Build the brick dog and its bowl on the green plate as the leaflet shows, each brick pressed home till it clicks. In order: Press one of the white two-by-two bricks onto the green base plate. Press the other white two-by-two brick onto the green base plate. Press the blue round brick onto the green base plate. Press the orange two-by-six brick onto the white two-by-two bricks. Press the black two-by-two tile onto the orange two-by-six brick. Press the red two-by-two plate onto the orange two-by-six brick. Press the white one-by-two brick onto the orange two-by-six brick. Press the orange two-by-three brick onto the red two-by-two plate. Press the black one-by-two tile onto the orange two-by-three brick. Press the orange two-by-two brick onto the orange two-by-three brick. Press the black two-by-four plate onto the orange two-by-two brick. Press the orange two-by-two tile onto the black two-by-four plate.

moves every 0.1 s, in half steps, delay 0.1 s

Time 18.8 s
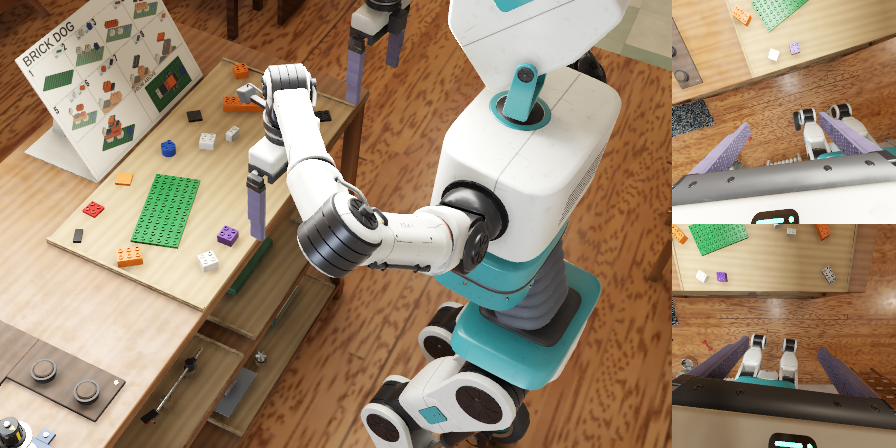C548 R536760573500600500555500584128e593704620 L497773500500600500555500584128e517705427

hold
B500500502
B500500509
B500500518
B500500527
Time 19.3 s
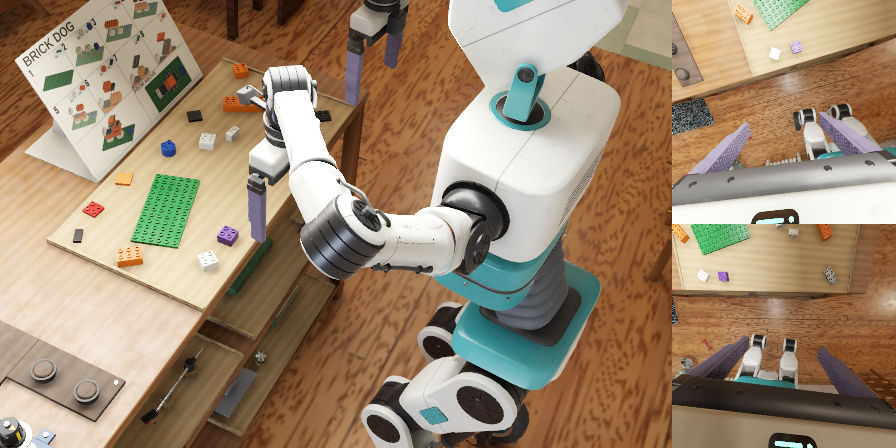C548 R535760572500600500553500585128e592704620 L498773498500600500553500585128e518705426

L500500498 B500500535
B500500543
R498500498 B500500550
B500500557
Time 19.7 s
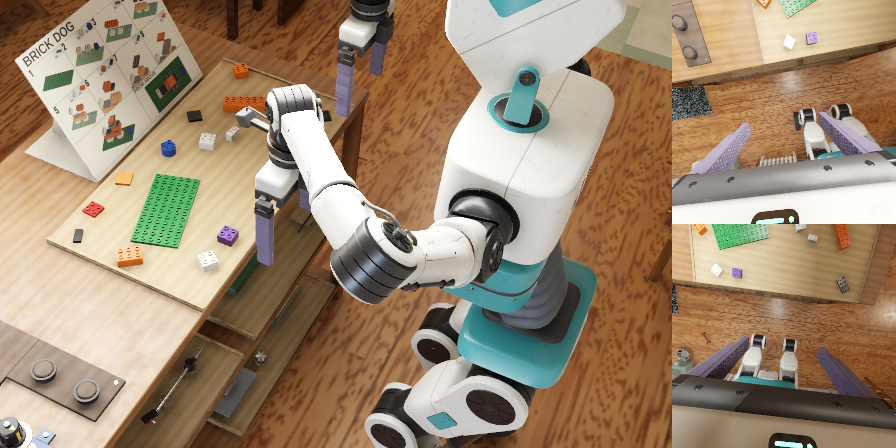C548 R528760563500600500543500590128e581704618 L500773485500600500543500590128e527705417

L500500498 B500500564
B500500569
B500500573
B500500577
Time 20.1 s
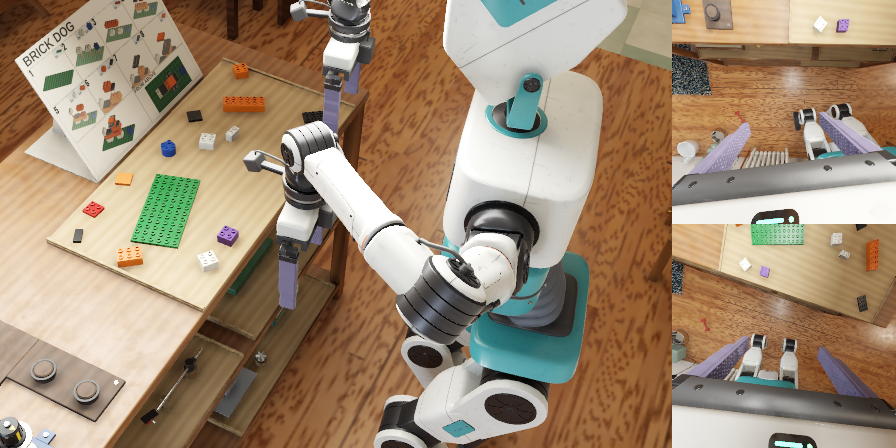C548 R520760546500600500525500597128e561704611 L508773464500600500525500597128e547705404

B500500579
B500500581
B500500582
B500500581
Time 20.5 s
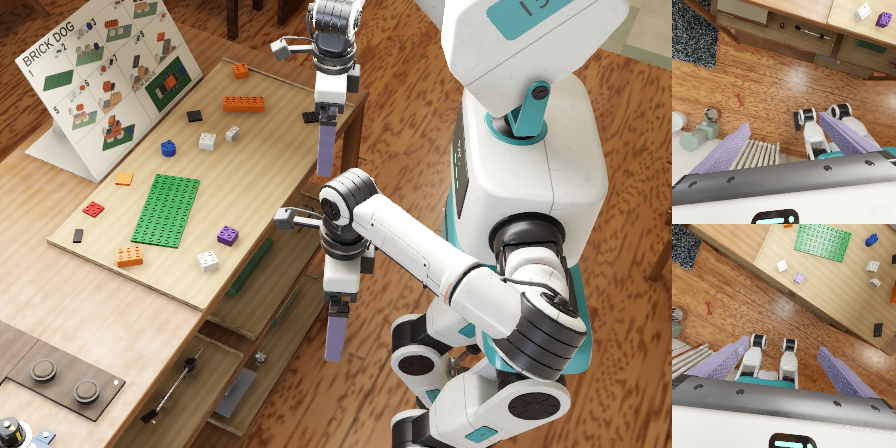C548 R514760524500600500500500600128e539704597 L522773442500600500500500600128e575705393

B500500579
B500500577
B500500575
B500500571
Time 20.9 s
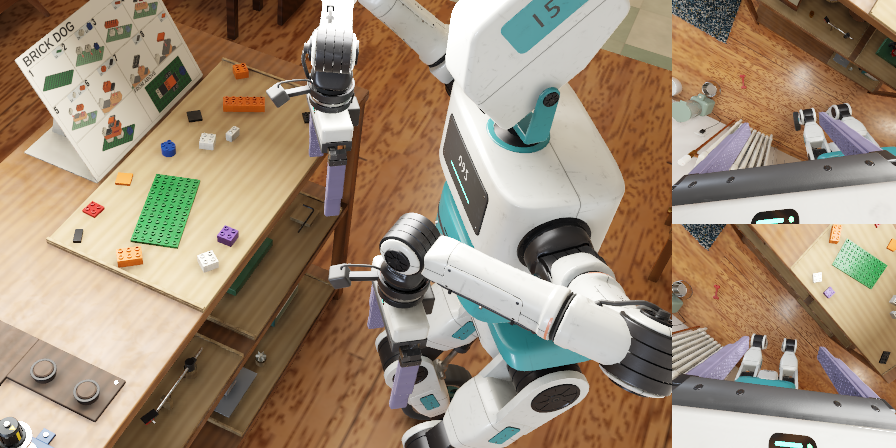C548 R514760502500600500477500597128e521704578 L541773424500600500477499597128e604705388

B500500565
B500500559
B500500552
B500500545
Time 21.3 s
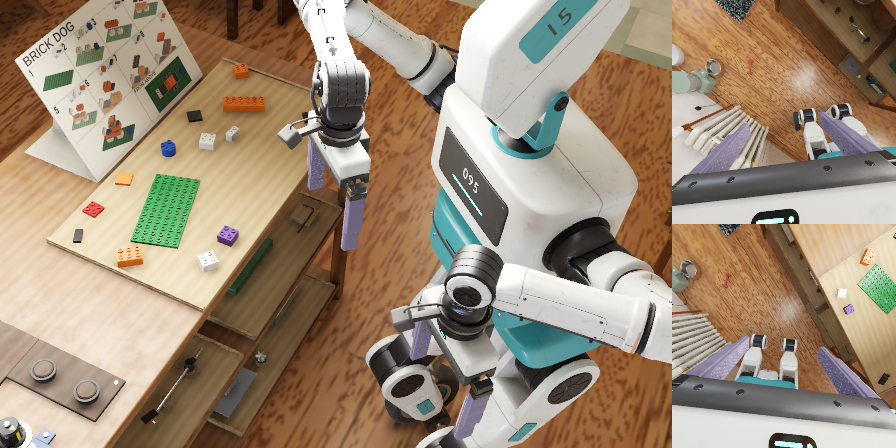C548 R518760484500600500458500591128e509704560 L560773413500600500458499591128e629705391

B500500537
R500500502 B500500529
L498500500 B500500521
B500500512
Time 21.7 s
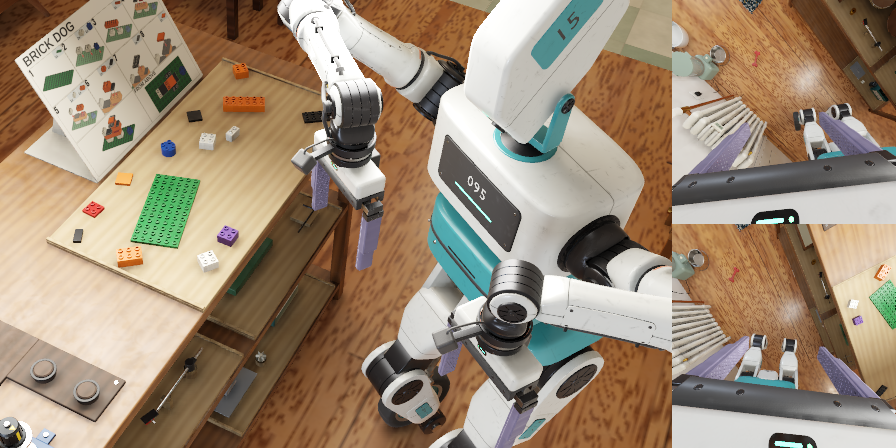C548 R521760475500600500449500586128e504704548 L570773409500600500449500586128e644705394

L498500502 B502500502
B509500488
B521499473
R494502501 B534499458
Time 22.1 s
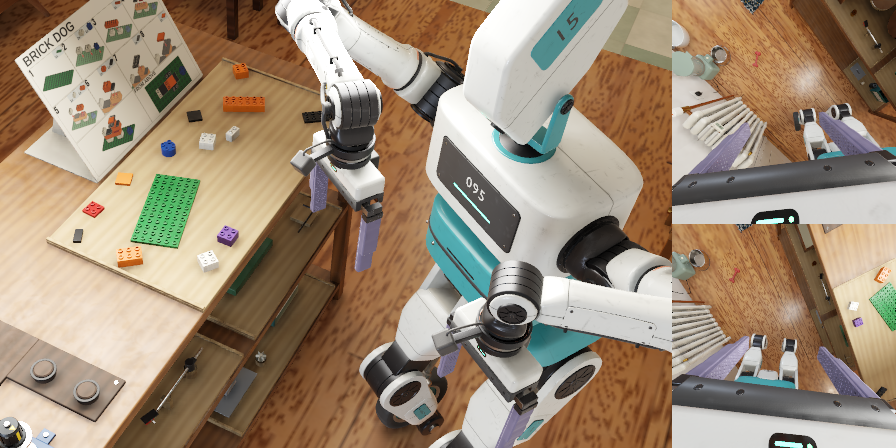C548 R519760475500600500450500587128e503704547 L567773408499600500450500587128e643705394

L494502499 B545498446
B552497437
L496500501 B556497432
R500500502 B557497430
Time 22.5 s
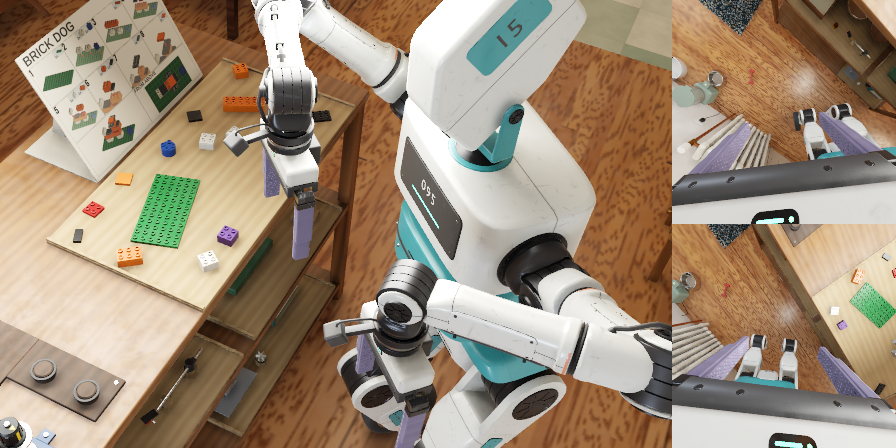C548 R495760482500600500465500594128e493704555 L532773407500600500465500594128e608705382

B555496432
B550496438
B542498448
B532499460
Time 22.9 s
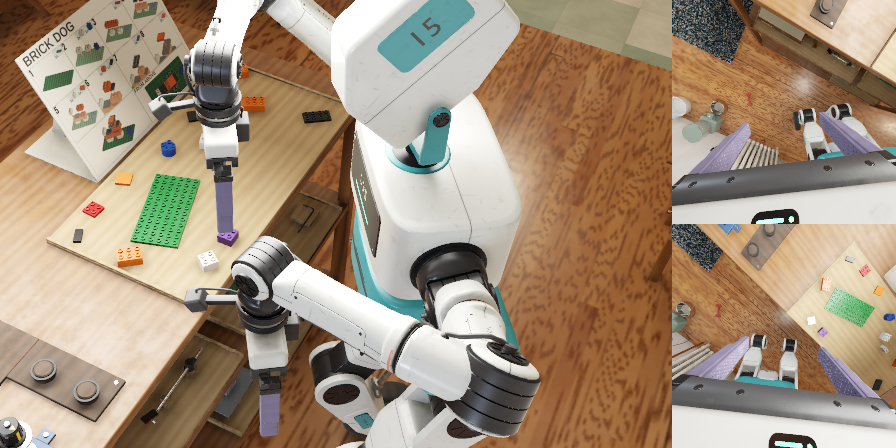C548 R470760495500600500485500599128e482704567 L491773414500600500485500599128e559705374

L504500499 B521499474
L504500499 B508500489
R502498498 L504498499
R505498497 L507498497
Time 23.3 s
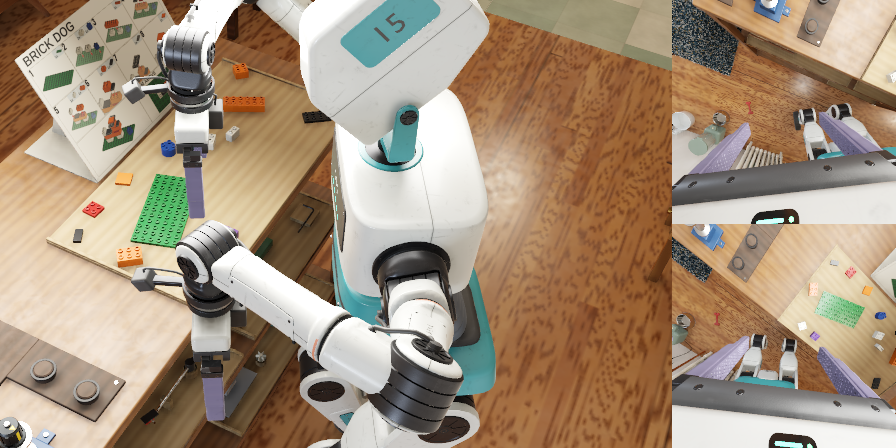C548 R463760500500600500491500600128e479705572 L478774418500600500491500600128e538705374

hold
hold
hold
hold
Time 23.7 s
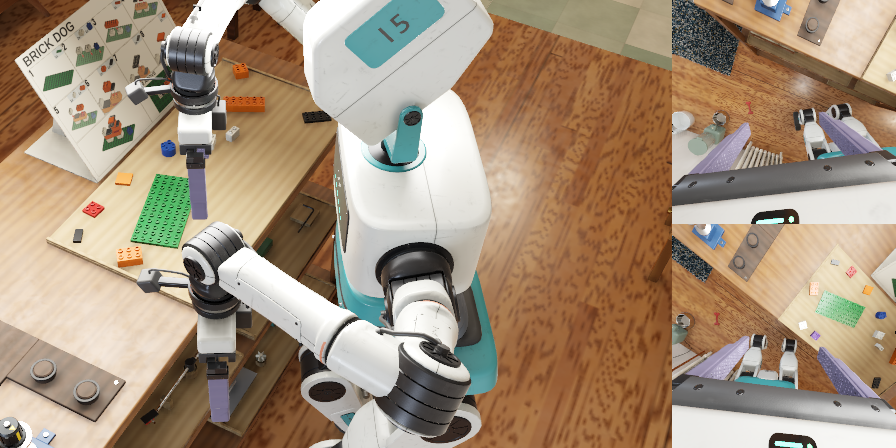C548 R463760499500600500491500600128e479704572 L479773418500600500491500600128e540705373

R499494504500496500460
R498496510500492500460
R498530518500488500460
R497572524500486500460
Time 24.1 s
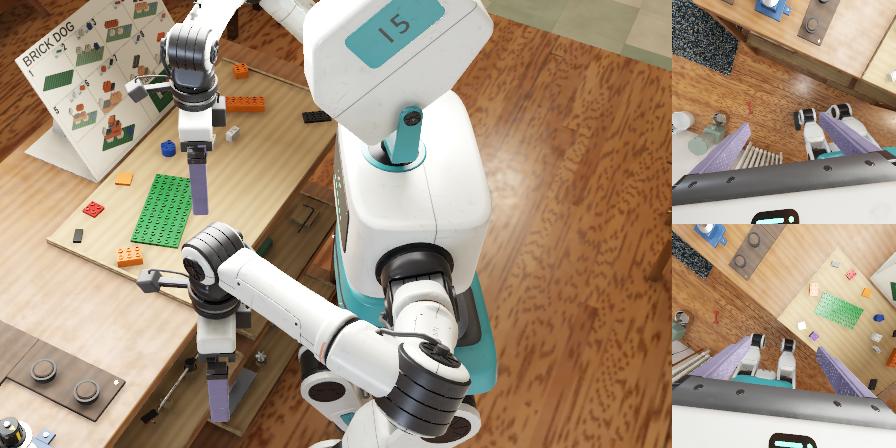C548 R463760501500600500487500599111e479705573 L479773418500600500491500600128e540705373

R496598530500484500460
R495606532500484500464e486544538
R498606530500486500500
R498606530500486500500
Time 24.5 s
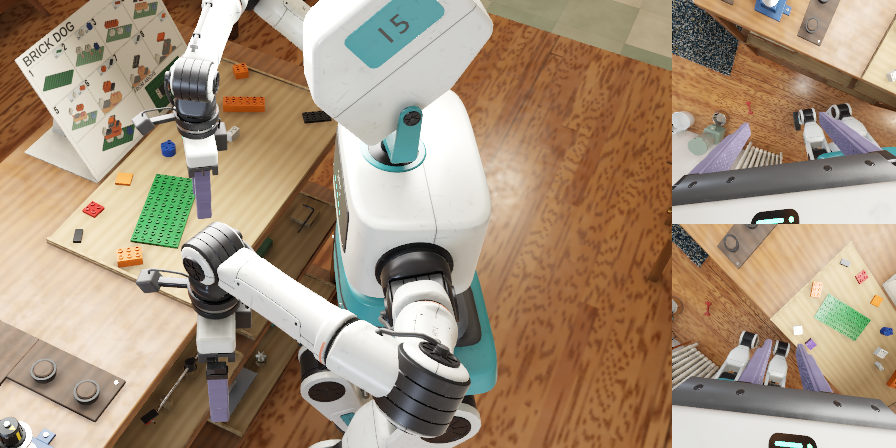C548 R462782507500600500475500597046e476714580 L479773418500600500491500600128e540705373

R495606532500484500500
R497608532500484500500e490550527
R498606530500484500500e491550523
R496602530500484500500e494546521
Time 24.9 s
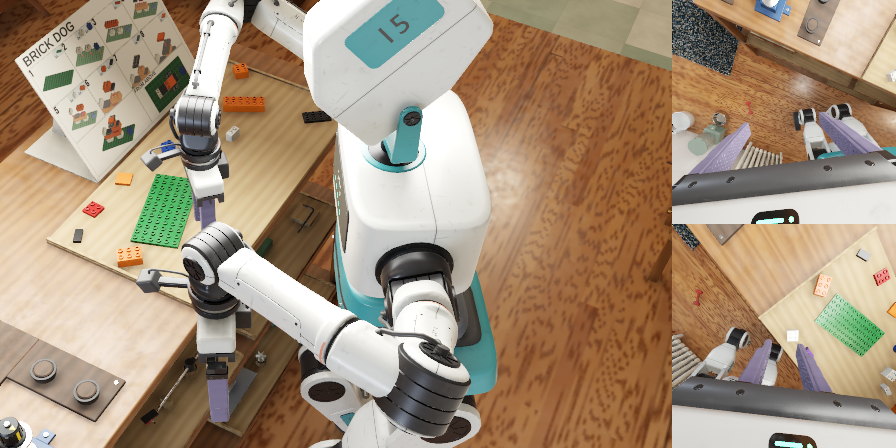C548 R462808515500600500463500593046e472728588 L479773418500600500491500600128e540705373

R497590526500486500500
R498570520500486502500
R499546514500488502500
R500528508500490500500
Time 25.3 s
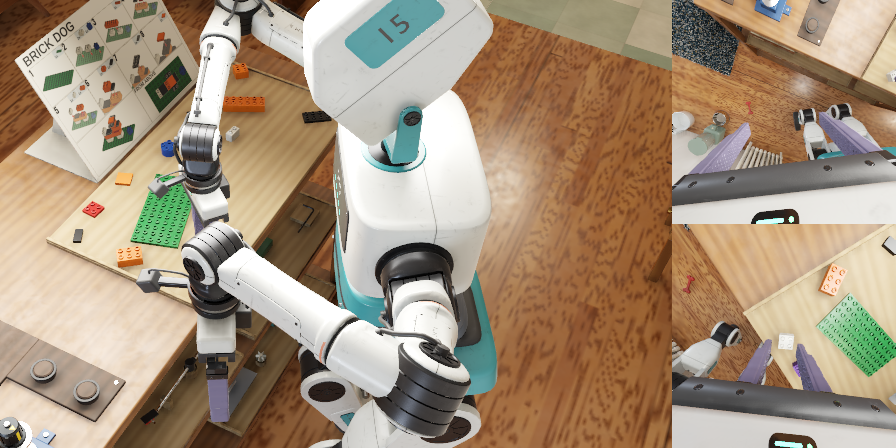C548 R461823519500600500454500589046e472734590 L479773418500600500491500600128e540705373

R499512504
hold
R500500500
hold
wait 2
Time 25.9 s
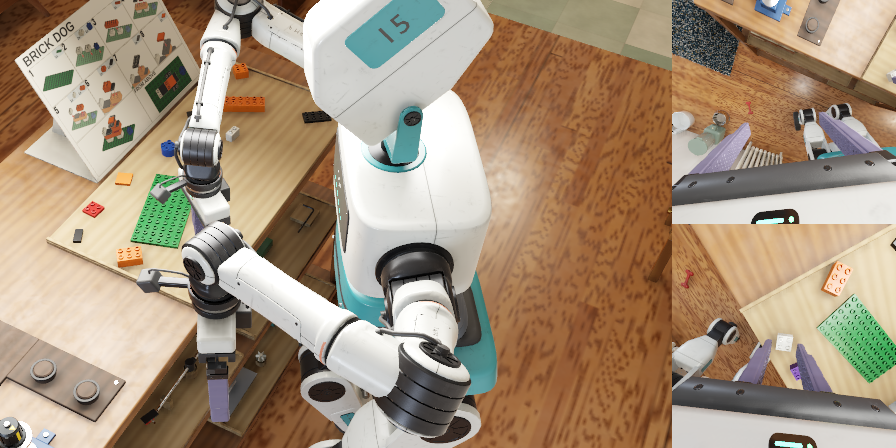C548 R461825520500600500451500587046e472736591 L479773418500600500491500600128e540705373

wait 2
R498514500
R498526500
R500534502
R500534500
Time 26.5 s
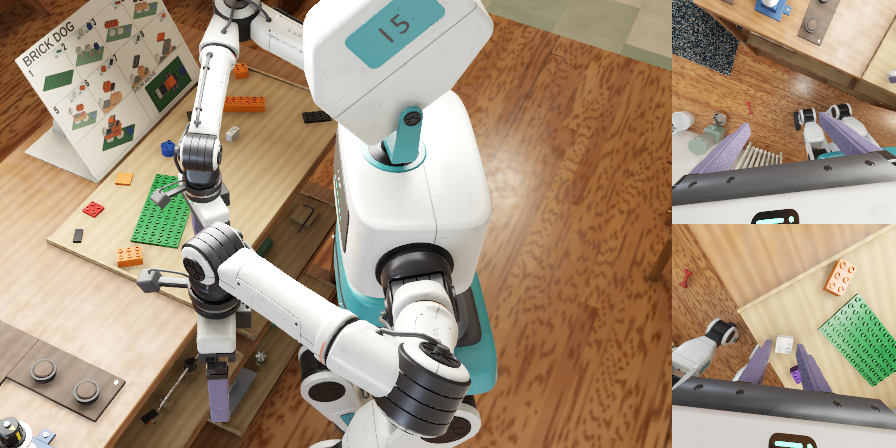C548 R461829520500600500451500587046e471738590 L479773418500600500491500600128e540705373

R500524500
R498510500500498502500
R500504500
R502502500500500500500
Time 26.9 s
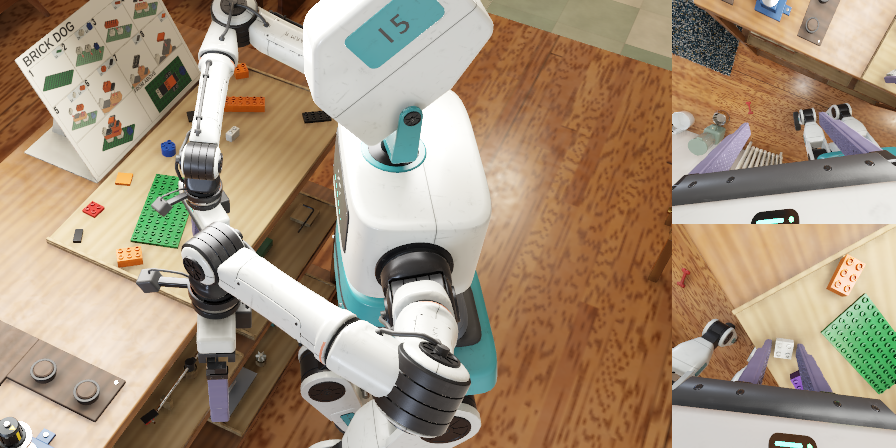C548 R461833520500600500450500587046e470741590 L479773418500600500491500600128e540705373

R500500500
R500500500500500500460
R500500500500500500460
R500500500500500500460
R500500500500500500465
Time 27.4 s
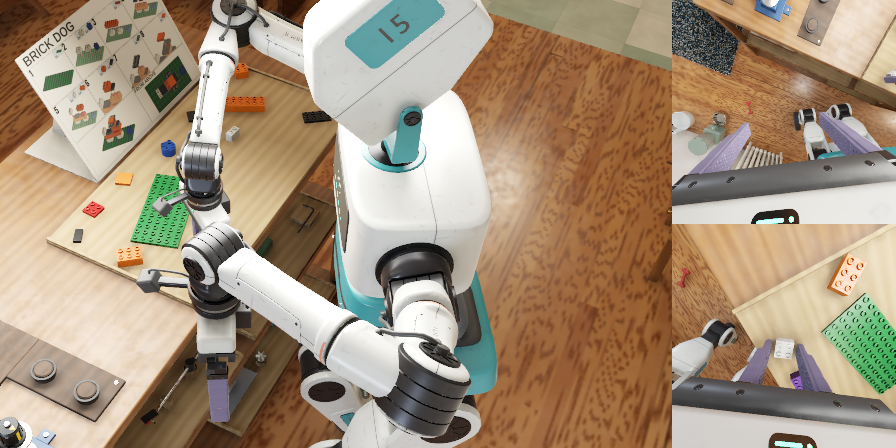C548 R461834520500600500451500587035e470741590 L479773418500600500491500600128e540705373

hold
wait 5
R498480502
R493462505500498500500
R475456521500486500500
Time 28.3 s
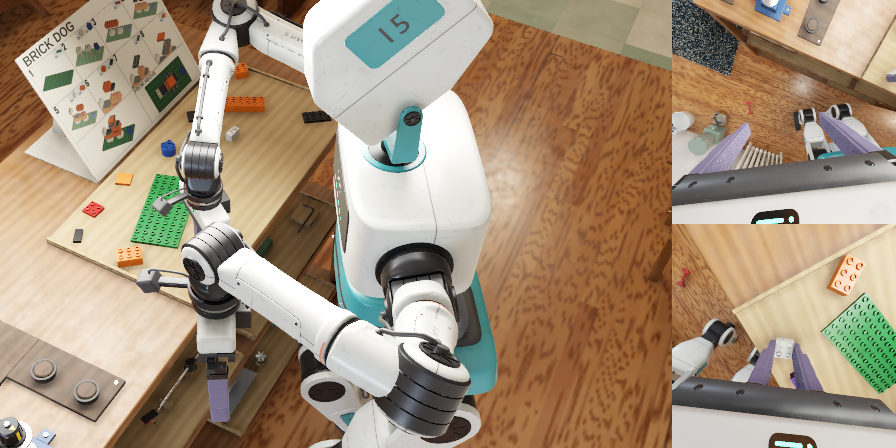C548 R461832520500600500451500587030e470740590 L479773418500600500491500600128e540705373

R451462541500470500500e522480531
R431478557500456498500
R423494566500446500500
R421502565500442500500
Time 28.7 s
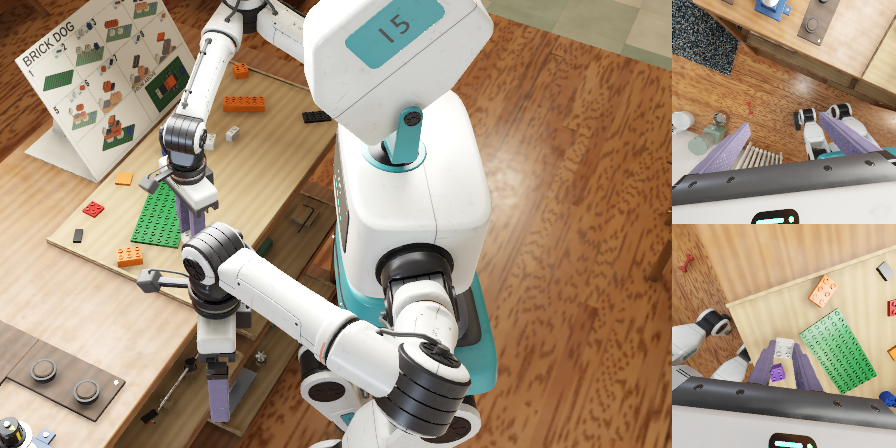C548 R451824528500600500434500575030e475737597 L479773418500600500491500600128e540705373

R426508560502440502500
R448520542502440502500
R468530524502442502500e500510502
R485526511502450502500
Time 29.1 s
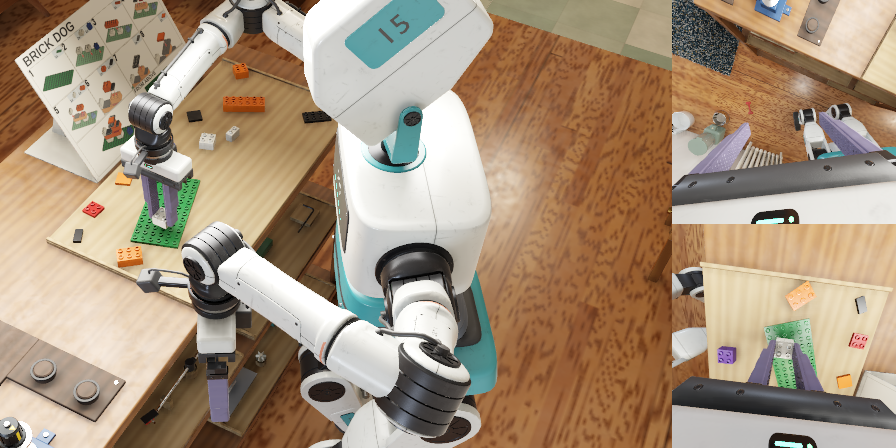C548 R436827541501600499406501535030e477742601 L479773418500600500491500600128e540705373

R495514503502462502500
R500506500500478502500
hold
hold
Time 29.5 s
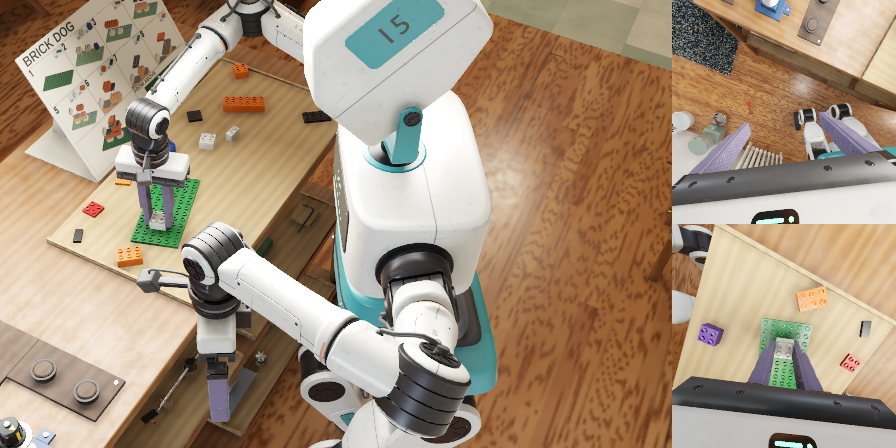C548 R435830542500600500401500512030e477742601 L479773418500600500491500600128e540705373

hold
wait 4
R500500502500502498500
hold
R500500500500500500500
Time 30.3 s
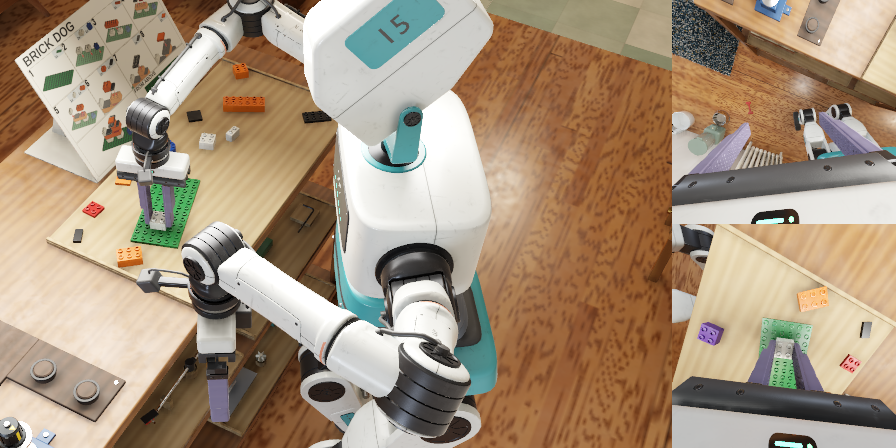C548 R435830542500600500401500512030e477742601 L479773418500600500491500600128e540705373

R500500500
hold
hold
R500504500
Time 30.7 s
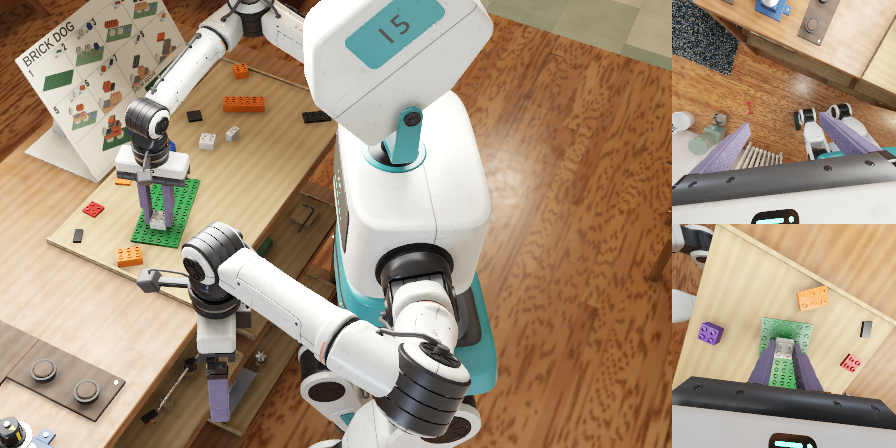C548 R435830542500600500401500512030e477742601 L479773418500600500491500600128e540705373

R500508500
R500512500
R500512500
R500518500
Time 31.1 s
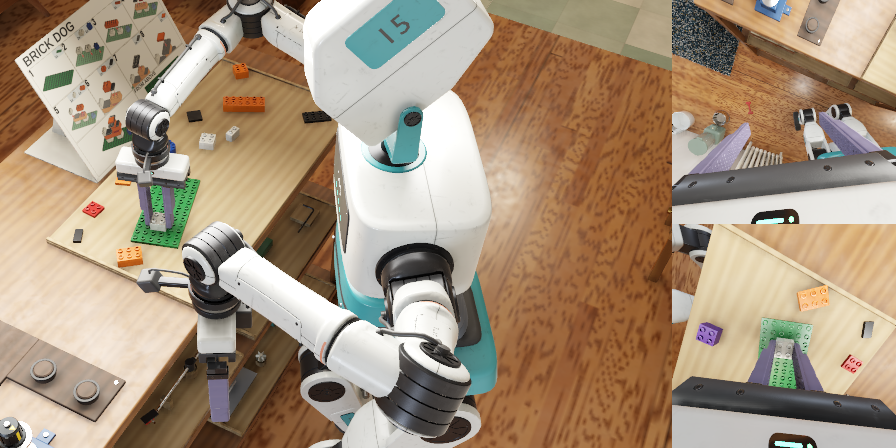C548 R435831542500600500401500512030e477743601 L479773418500600500491500600128e540705373

R500522500
hold
hold
hold
R500508500
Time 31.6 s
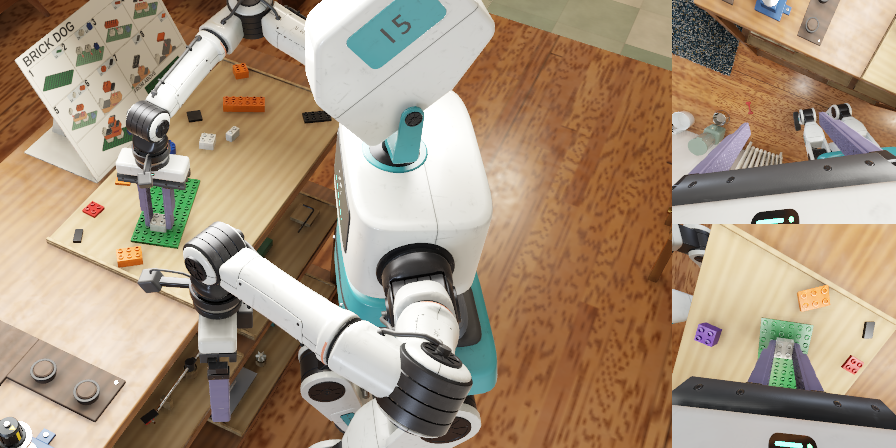C548 R435832542500600500401500512030e477743601 L479773418500600500491500600128e540705373

R500502500500500500516
R500500500
hold
hold
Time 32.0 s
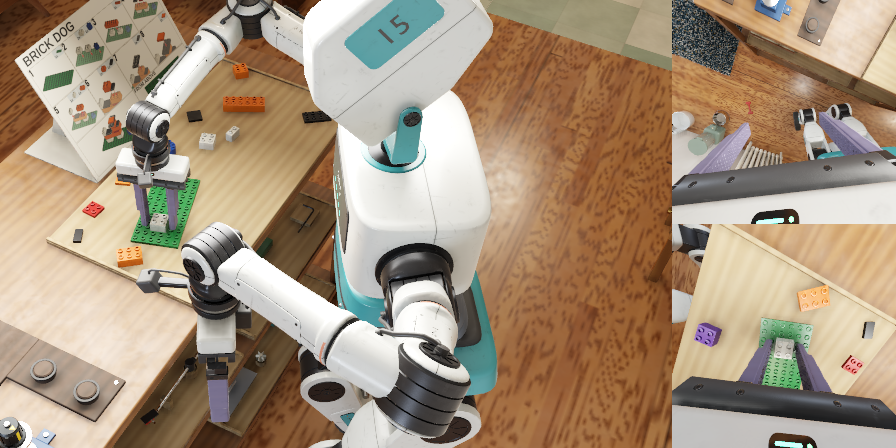C548 R435832542500600500401500512046e477744601 L479773418500600500491500600128e540705373

R500496500
R500476502
R502454509
R510450539
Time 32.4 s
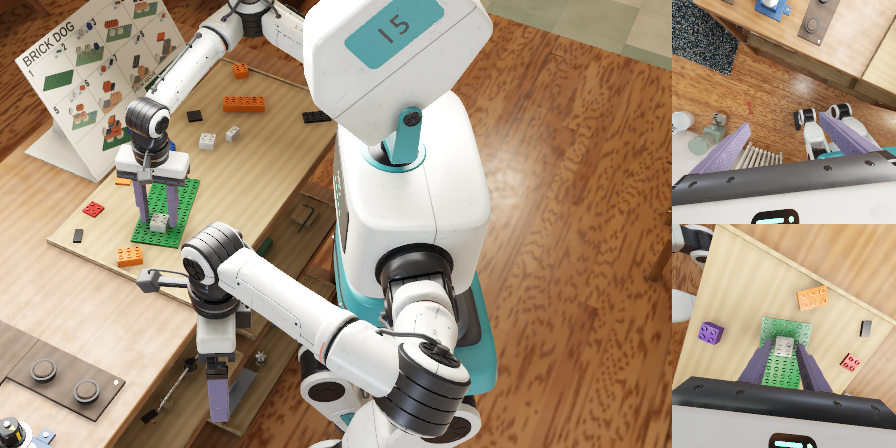C548 R435829542500600500401500512046e477743601 L479773418500600500491500600128e540705373

R519460575e552482556
R527480606
R532500621500498498500
R533510627
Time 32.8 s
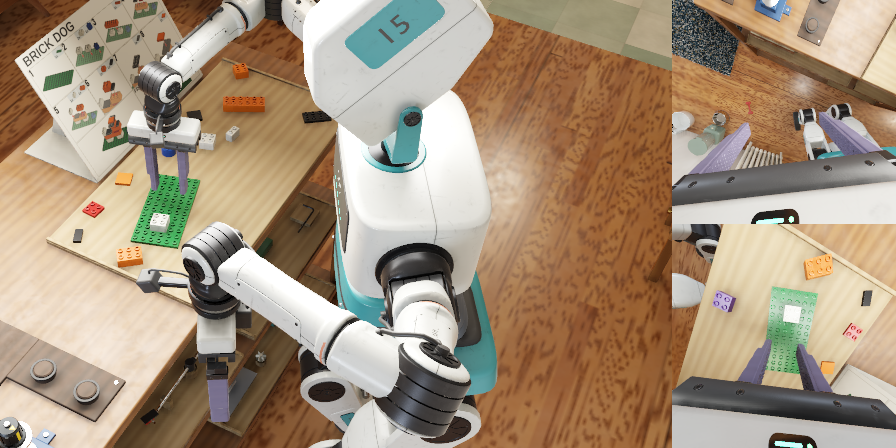C548 R440822560499600500401499512046e488740612 L479773418500600500491500600128e540705373

R533512627
R535510628
R534510623502498500500
R527508606
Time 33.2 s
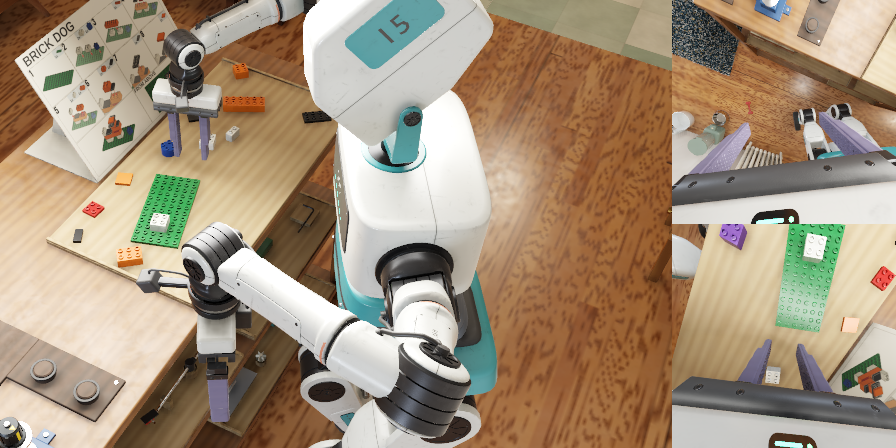C548 R447824588500600499401500511046e508746626 L479773418500600500491500600128e540705373

R521506584
R514504558
R509504535500498498500
R505502515
